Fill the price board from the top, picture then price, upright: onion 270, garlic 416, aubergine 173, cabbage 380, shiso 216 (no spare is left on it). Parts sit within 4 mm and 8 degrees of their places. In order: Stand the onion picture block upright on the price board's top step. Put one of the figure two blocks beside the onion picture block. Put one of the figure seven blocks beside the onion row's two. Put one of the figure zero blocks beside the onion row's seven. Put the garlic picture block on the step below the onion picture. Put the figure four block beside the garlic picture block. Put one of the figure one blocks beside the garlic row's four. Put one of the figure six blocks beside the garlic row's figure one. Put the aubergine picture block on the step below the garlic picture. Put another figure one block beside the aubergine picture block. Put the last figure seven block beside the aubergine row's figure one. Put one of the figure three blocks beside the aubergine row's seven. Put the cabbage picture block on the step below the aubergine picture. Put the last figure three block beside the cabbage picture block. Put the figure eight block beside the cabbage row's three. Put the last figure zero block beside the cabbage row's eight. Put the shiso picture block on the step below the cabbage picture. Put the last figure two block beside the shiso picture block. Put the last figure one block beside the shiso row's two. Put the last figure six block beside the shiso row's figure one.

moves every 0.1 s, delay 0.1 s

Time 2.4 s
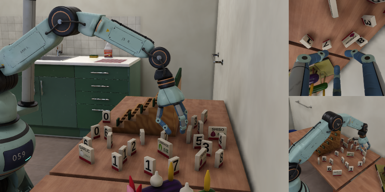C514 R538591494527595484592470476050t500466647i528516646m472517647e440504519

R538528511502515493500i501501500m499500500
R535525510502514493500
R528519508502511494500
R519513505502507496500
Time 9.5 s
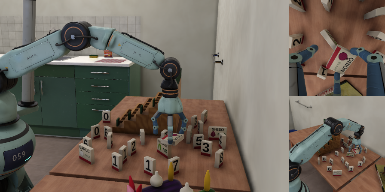C514 R526601513502600501576499435095t500438647i540524646m451529646e444509522

R483500500501519501500
R484501500501519501500
R484502500500519501500
R484503500500519501500
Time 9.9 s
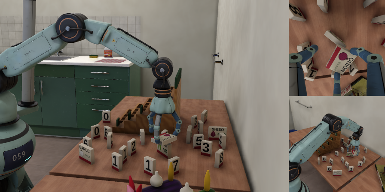C514 R519601513501600501554501416095t500438647i540524646m451529646e440503522

R485504501500519500500
R486508502500519501500
R488510502500518501500
R489513503500519501500
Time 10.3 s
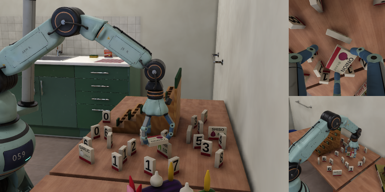C514 R513605514501600501528501404095t500438647i540524646m451529646e438499522

R490515503500518501500
R491518503500516501500
R493519503500513500500
R496518502500508500500
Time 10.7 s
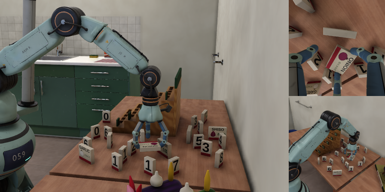C514 R509612515500600501504501400095t500438647i540524646m451529646e438500522

R498517501
R500510500
hold
hold
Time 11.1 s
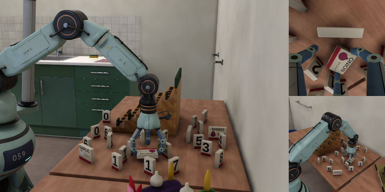C514 R509617515500600501501501400095t500438647i540524646m451529646e440502522

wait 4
R500503499
R500507499501500500500
R500508499502500501500
R500507499502500501500
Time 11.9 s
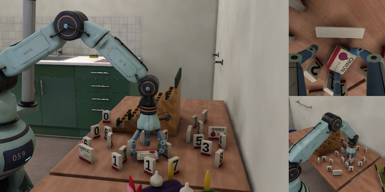C514 R509619515500600502501502400095t500438647i540524646m451529646e441504521

R500506498502500500500
R499505499
R499503499
hold
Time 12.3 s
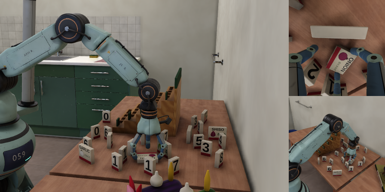C514 R509621515499600505501505400095t500438647i540524646m451529646e441505521

hold
hold
Rt500524500i514508500m492505500
Rt500525500i517510499m489506499
Rt500524499i517510498m487507498
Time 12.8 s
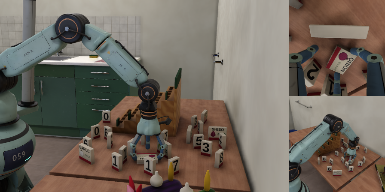C514 R509621515499600505501505400092t500450647i545527647m449531646e441505520

Rt500512500i510505499m495502500
Rt500506500i501499500m502498501
Ri497497501
Ri496497501m504497501
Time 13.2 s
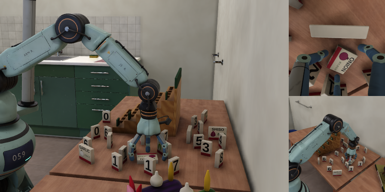C514 R509621515499600505501505400095t500467647i557533646m442534646e441505520

Ri497498501
hold
hold
R500499500503500501500
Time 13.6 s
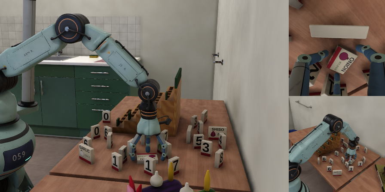C514 R509621515499600505501505400090t500468647i554531647m445532646e441505520

R500497499507500501500
R499496497511500501500
R499494496515499500500
R499493496517499500500
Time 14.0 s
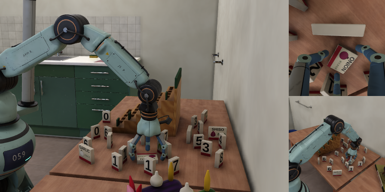C514 R508619514498598520502520402089t500468647i553531647m445532646e441506516

R499493496518499501500
R500493497519499501500
R499494497519499500500
R499495496518499500500
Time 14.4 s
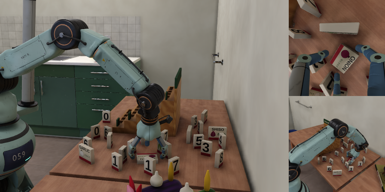C514 R508616513497587549504549413089t500468647i553531647m445532646e442511507

R499497496518499500500
R499498497516499500500
R499499497514499500500
R499500498511500500500
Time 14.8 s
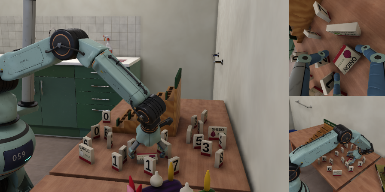C514 R507614512496574567505567426089t500468647i553531647m445532646e443520500

R499501498507500500500
R500500499504500500500
hold
hold
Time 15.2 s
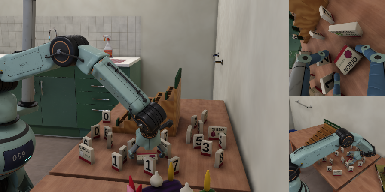C514 R507614512496571571505571430089t500468647i553531647m445532646e443523498

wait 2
R500505499
R500509499
R500511499500500501500
R500509499
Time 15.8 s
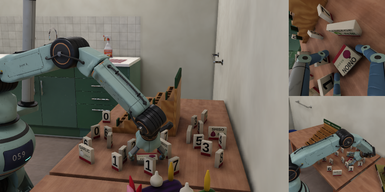C514 R507617512496571571504571429089t500468647i553531647m445532646e444525498

R500505500
Ri500501500
Ri500503500m501503501
Ri500504500m502504501
Rt500510500i490498500m511498501
Rt500511502i486496500m516495500
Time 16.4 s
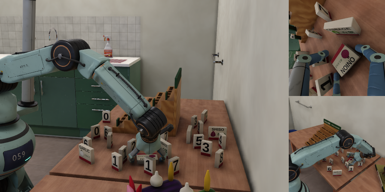C514 R507618512495571570504571429086t500470647i553530647m446530647e444526498

Rt500512502i488496500m514495500
Rt500513499i497499500m503499500
Ri496502500m507501500
Rt500507498m509501499
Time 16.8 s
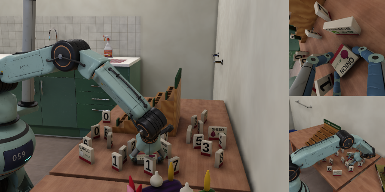C514 R507618512496571571504571429064t500487647i545527647m454528647e444526498

Rm509500499
hold
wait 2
R500492500
R500483500
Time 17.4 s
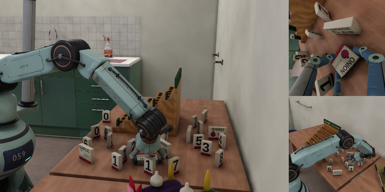C514 R507618512496571571504571429063t500488646i546528647m456528647e444525498

R501476499500499498500i494499500m509498499
R502474498500497495500m510497499
R504477496499494491500m511497499
R505482495498492487500
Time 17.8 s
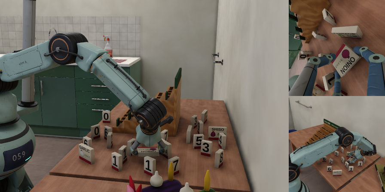C514 R508608511498571570510570429063t500488646i547529647m457528646e441518498

R507487495498491485500
R509489495497490484500
R511492496496490484500
R512492497496489484500
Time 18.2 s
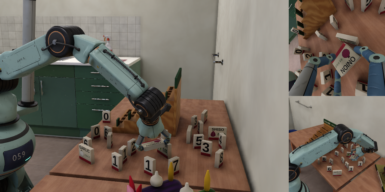C514 R511603509504574567535562430063t500488646i548530647m458527646e440514499

R512493498496490484500
R512495498496490484500
R512496498496490484500
R513495498495490484500
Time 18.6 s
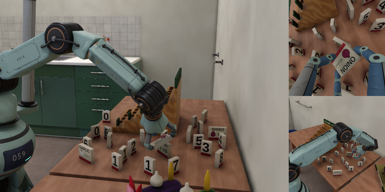C514 R517600508512576564560546434063t500488646i548530647m458527646e439512500

R512495498494490485500
R512496499494489485500
R511497499494489485500
R510498499494489485500
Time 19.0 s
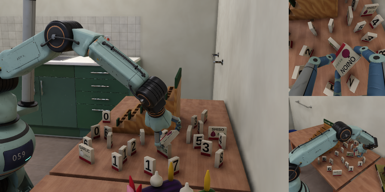C514 R522598507520578560578525442063t500488646i548530647m458527646e439511501

R510499500494489485500
R510500502493490485500
R509501502493490485500
R509502502493489486500
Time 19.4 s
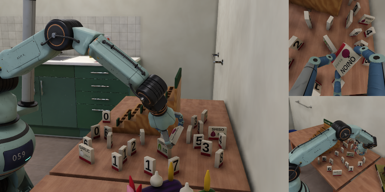C514 R527598507528578556589501455063t500488646i548529647m458527646e438509502

R509503502492489486500
R510504502492489486500
R510503503492489486500
R511504503491490486500
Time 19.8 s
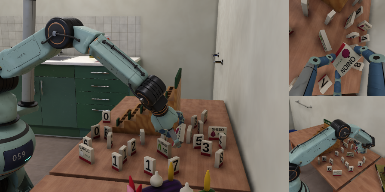C514 R532600508536578552593474474063t500489646i548529647m458527646e439509504

R511505503491490487500
R511506503491490487500
R511506502491490487500
R511506503490489487500
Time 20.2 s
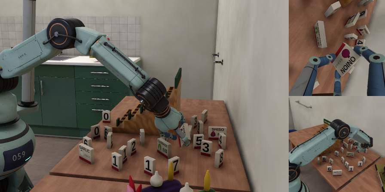C514 R537602509543577548589456491062t500489646i548529647m458527646e440509505

R511506503490489487500
R511506503490490487500
R511508502489490487500
R511509501489490488500
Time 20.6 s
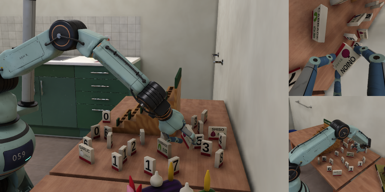C514 R542605510551574543577438515062t500489646i548529647m458527646e441511507

R511509501489490488500
R511510502490491488500
R509513502491492491500
R507515502493494493500
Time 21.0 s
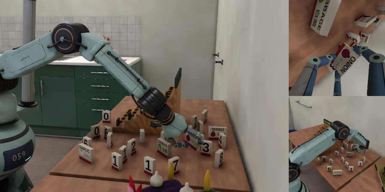C514 R547609511557572540564431533062t500489646i548529647m458527646e443515508

R504516501496497496500
R501517500
R500510499
hold
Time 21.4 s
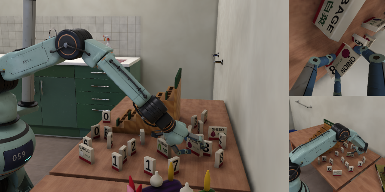C514 R548615511558571539560430539062t500489646i548529647m458527646e445519508

hold
hold
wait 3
R500503500499499500500
R501506500498498501500
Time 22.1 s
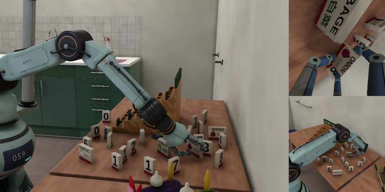C514 R548616511558572538559430540062t500489646i548529647m458527646e445519508

R501507500498498502500
R501506499498499502500
R501505499499499502500
R501505500
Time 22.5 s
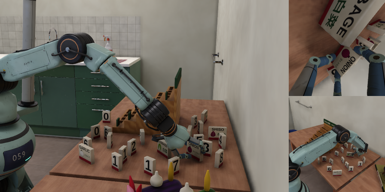C514 R549619511555574538561433543062t500489646i548529647m458527646e446522508

hold
hold
hold
Ri506503500m490506500
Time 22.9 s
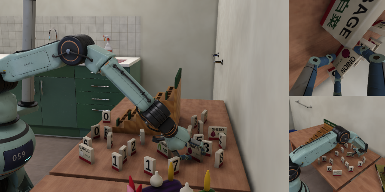C514 R549620511555574538561433543062t500489646i549529647m459527646e447523508

Ri510506500m484509499
Ri512507499m483510498
Ri505503499m490505499
Ri499499499m499498500
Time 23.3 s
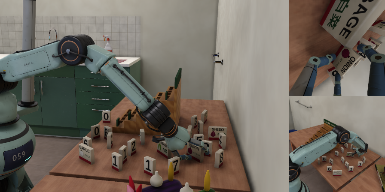C514 R549620511555574538561433543082t500489646i559535646m443536645e447523508

Ri496497500m503496501
Rm504496501
hold
Rm502498500
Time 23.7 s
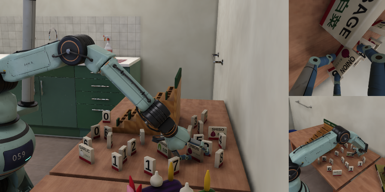C514 R549620511555574538561433543076t500489646i555533646m446532646e447523508

Ri500499500
hold
hold
hold
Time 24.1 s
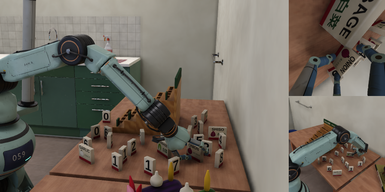C514 R549620511555574538561433543075t500489646i555532646m447531646e447523508

R499494499
R498486499
R497479498
R497476498
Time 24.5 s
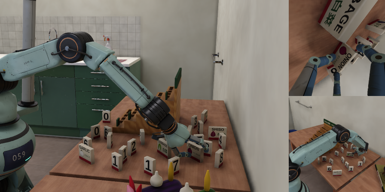C514 R548614510555574538561433543075t500488646i555532646m447531646e445519508

R497478498
R498485499
R499493499
hold
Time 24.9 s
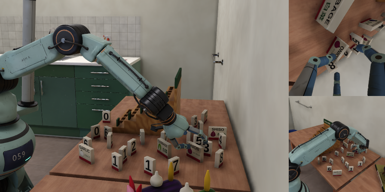C514 R547607510555574538561433543075t500489646i555532646m447531646e443514508

hold
hold
R502499502497500502500t500480500i489494500m511493500
R504497504494500504500
R508495507490501507500t500483500i489494500m511493500
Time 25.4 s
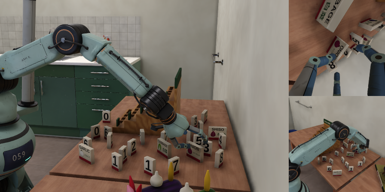C514 R547607510553577536562436545074t500479647i551529647m452528646e443514509

R510494510487502509500i489494500m511494500
R511493511485502509500i489494500m511494500
R511494510485502509500i490494500m510494500
R511495509486503509500i490494500m509495500
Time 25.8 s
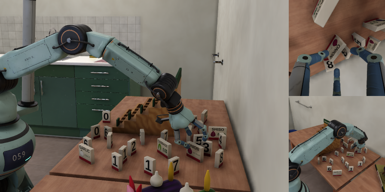C514 R552605514542589516571457555059t500468647i536521647m466520646e447516518

R510496508487503508500i491495500m504498500
R507496506490502506500i496497500m504498500
R504498503494501504500t500501500i499500500m501500500
R502500501497500502500t500505499i496498499m505497499
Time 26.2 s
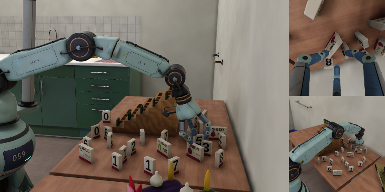C514 R555603516533594501577472558050t500468647i529517647m471517646e450523524

Rt500500499i498499500m501499500
Rt500499500i499499500
hold
hold
R499507499499501500500
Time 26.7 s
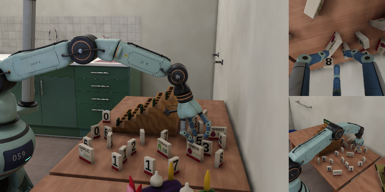C514 R555603516533594501577473558047t500468646i527516646m473516646e450523524

R499514499
R499520499500501500500
R500521499
R500517500
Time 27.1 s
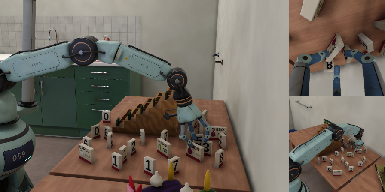C514 R555610516533595500578473557047t500468647i528516646m473516646e451526524

R500513500
R500507500
hold
hold
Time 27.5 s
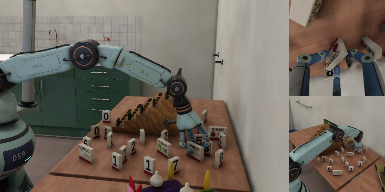C514 R555615516533594500578473557047t500468647i528516646m473516646e452528524

hold
Rt500511500i493496502m507496502
hold
Ri492495501m508495501
Ri490494499m510494499
hold
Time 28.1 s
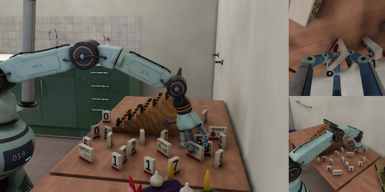C514 R555614516533594500578473557030t500478647i521512648m479512648e452528524

Rm508495498
Rt500502499i494497498m510494496
Rt500504499i493496497m512494495
Rt500505498i492496496m512493494
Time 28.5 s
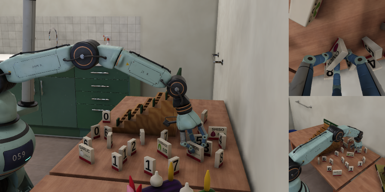C514 R555614516533594500578473557020t500477647i514508647m486508647e452528524

Rt500507498i494496497
Rt500508497i497498498m507493495
Rt500510497i501500501m503493497
R500499500
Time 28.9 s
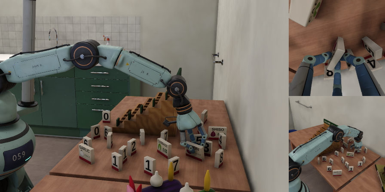C514 R555614516533594500578473557015t500477647i510506645m490508646e452528524

R500492500
R499483500500501500500
R495470501500504501500
R490460502500507502500
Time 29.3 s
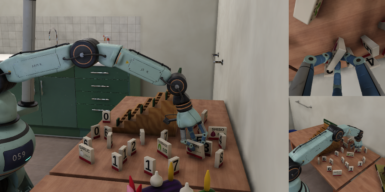C514 R554610515533594499578473556016t500479647i511507646m489508646e450523524

R485454504501512502500
R480453505502515502500
R478453505501517502500
R477454505501518502500
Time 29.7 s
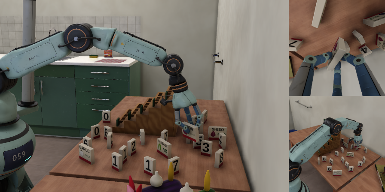C514 R547590517530595495588474540016t500479647i511507646m489508646e443507527

R477455506501518502500
R478455505501518501500
R478454505501518501500
R477455506501518501500
